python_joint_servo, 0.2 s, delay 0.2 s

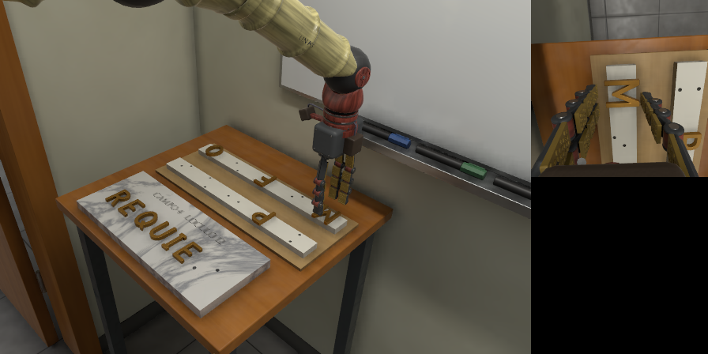R joints 25 69 14 42 0 55 81, 757 -337 64, -1 0 -100, -96 27 1, 55. Torso joints 318. Camera 16 -576 633, 73 38 -56, 48 -88 2
arm.servo_j([0.435, 1.212, 0.238, 0.738, 0.000, 0.958, 1.411])
arm.gripper.move(0.055)
torso.move(0.318)

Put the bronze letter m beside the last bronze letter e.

arm.servo_j([0.436, 1.210, 0.246, 0.743, -0.001, 0.939, 1.401])
